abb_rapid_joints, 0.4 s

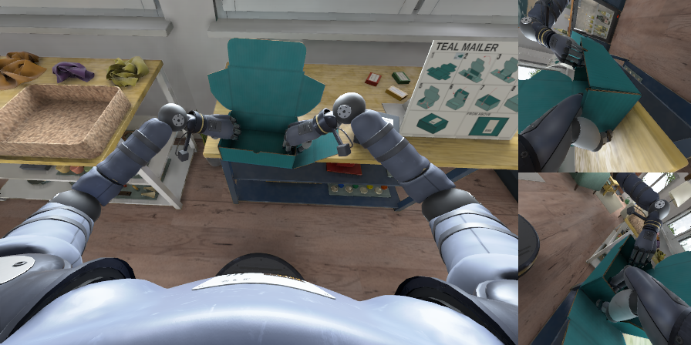R joints 45 34 -47 99 77 -75 -51, 511 -93 785, 17 0 -98, -7 100 -1, 0, tips 16 39 123, 21 53 125, 5 50 125, -12 47 121, -27 50 109. L joints 36 39 -41 97 72 -54 -72, 584 141 770, 56 -6 -83, 4 100 -4, 14, tips 14 -36 124, 21 -66 124, 4 -64 125, -12 -64 121, -28 -66 109. Torso joints 592. Base. Head 3 59. Camera 115 3 1289, 52 3 -85, 5 -100 0
T_ROB_R: MoveAbsJ [45.4,34.4,-47.5,99.0,76.8,-75.2,-51.3], vmax, fine, tool0;
T_ROB_R: g_MoveTo 0.0;
T_ROB_R: Set_thumb [16.3,39.2,123.5];
T_ROB_R: Set_index [20.6,52.8,124.6];
T_ROB_R: Set_middle [5.4,50.1,125.0];
T_ROB_R: Set_ring [-12.4,47.4,121.1];
T_ROB_R: Set_little [-27.4,49.6,109.0];
T_ROB_L: MoveAbsJ [36.1,39.5,-40.7,97.1,71.8,-54.1,-72.2], vmax, fine, tool0;
T_ROB_L: g_MoveTo 14.0;
T_ROB_L: Set_thumb [13.9,-35.9,123.6];
T_ROB_L: Set_index [21.0,-65.9,124.4];
T_ROB_L: Set_middle [4.0,-64.0,124.9];
T_ROB_L: Set_ring [-12.5,-64.2,121.1];
T_ROB_L: Set_little [-27.7,-66.2,108.7];
Set_torso [592.2];
Set_base [0.0,0.0,0.0];
Set_head [3.1,58.6];

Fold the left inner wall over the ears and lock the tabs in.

T_ROB_R: MoveAbsJ [45.3,34.3,-47.5,98.8,76.6,-75.0,-51.2], vmax, fine, tool0;
T_ROB_R: Set_thumb [18.0,59.9,114.5];
T_ROB_R: Set_index [19.8,43.7,120.6];
T_ROB_R: Set_middle [5.1,41.0,119.9];
T_ROB_R: Set_ring [-12.1,44.7,120.1];
T_ROB_R: Set_little [-27.5,49.0,109.0];
T_ROB_L: MoveAbsJ [36.7,38.9,-41.8,97.0,68.8,-55.2,-69.6], vmax, fine, tool0;
T_ROB_L: g_MoveTo 0.5;
T_ROB_L: Set_thumb [16.9,-51.7,117.5];
T_ROB_L: Set_index [21.0,-58.9,122.4];
T_ROB_L: Set_middle [4.0,-59.0,122.9];
T_ROB_L: Set_ring [-12.4,-63.8,121.0];
T_ROB_L: Set_little [-27.9,-66.3,108.7];
Set_torso [591.1];
